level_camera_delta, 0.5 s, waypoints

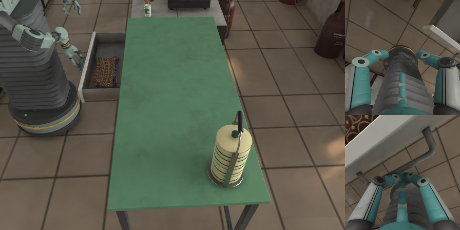R -617 1137 1476, 25 97 1, -81 21 -54, 0, tips 0 -7 146, 6 4 147, -7 3 147. L -687 948 1843, 7 100 4, 89 -4 -46, 70, tips 0 43 147, 37 -22 147, -37 -21 147. Base. Camera 1847, 1 74 67, 100 -1 0

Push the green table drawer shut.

R535500500500500502535t500524482i468481468m532481468 L500500501t500500500i500500500m500500500 B500500500
